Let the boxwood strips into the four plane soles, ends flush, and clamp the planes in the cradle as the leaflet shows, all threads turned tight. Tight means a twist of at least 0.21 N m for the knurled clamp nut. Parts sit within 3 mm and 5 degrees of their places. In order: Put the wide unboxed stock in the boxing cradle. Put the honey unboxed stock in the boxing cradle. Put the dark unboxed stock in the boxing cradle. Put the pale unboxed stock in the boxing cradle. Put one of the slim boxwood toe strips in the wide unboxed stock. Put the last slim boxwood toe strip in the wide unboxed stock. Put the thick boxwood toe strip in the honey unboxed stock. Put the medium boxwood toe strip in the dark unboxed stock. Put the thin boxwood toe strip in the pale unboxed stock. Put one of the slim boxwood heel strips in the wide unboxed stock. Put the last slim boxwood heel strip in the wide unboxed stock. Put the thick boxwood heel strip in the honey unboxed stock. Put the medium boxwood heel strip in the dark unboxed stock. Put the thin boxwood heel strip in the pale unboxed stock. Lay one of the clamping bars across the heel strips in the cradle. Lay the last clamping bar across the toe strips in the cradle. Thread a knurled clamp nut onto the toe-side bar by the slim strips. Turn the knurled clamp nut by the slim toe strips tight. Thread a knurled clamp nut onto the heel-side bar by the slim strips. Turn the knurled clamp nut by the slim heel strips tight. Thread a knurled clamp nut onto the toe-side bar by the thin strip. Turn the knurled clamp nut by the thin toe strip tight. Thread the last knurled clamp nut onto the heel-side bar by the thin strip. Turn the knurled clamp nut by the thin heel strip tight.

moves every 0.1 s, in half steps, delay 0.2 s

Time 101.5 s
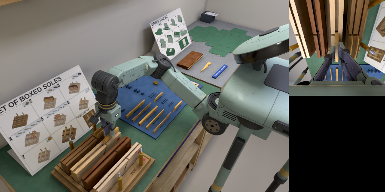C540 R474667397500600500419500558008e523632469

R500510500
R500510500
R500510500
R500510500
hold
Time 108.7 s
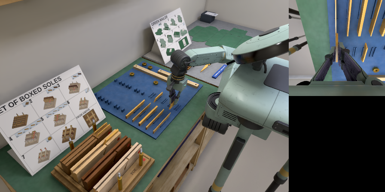C540 R545681463500600501419500558006e627637501

R434474417e348498524
R432474415e346496507
R432474415e353492490
R432474415e359492478
R432474417e368494466
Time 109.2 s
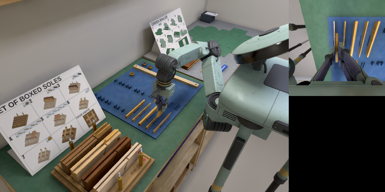C540 R527674441501600501419500558006e590631507

R432474417e371500456
R434474417e375506449
R434476417e388502440
R432476415e408486429
R434476417e417490425
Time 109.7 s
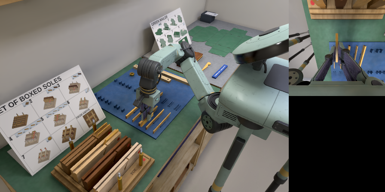C540 R509666419501600501419500558006e554630496

R433474419e418500421
R435476422e431498421
R439484427
R449494438
R464516459
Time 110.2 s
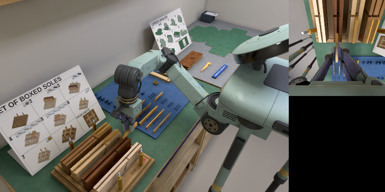C540 R492660397501600501419501558006e531628475

R481534480
R493534496
R498522499
R499512502
hold
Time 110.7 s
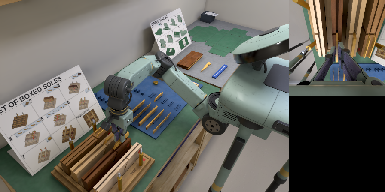C540 R486665389500600501419500558006e524629466

hold
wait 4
R501502498499500502500
R501506498
R501510498
R500512500
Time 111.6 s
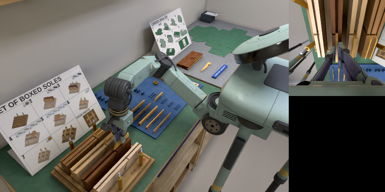C540 R486666389500600500419500558006e524630467

R500512500
R500510500
R500510500
R500512500
R500510500
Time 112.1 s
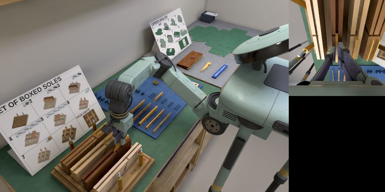C540 R486669389499600500419499558006e524631468

hold
R500500500
hold
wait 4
R500500500500500500510
R500500500500500500504
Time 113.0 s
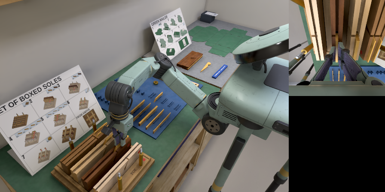C540 R486670389500600500419499558006e523631468

hold
hold
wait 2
R499478502
R502460507
R516456533
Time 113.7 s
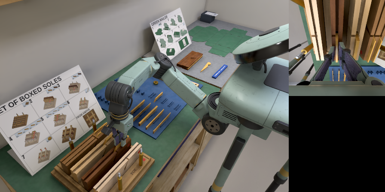C540 R486670389500600500419499558011e523631468

R527470566500500500504
R536490589
R540510596
R541522599
R541522600
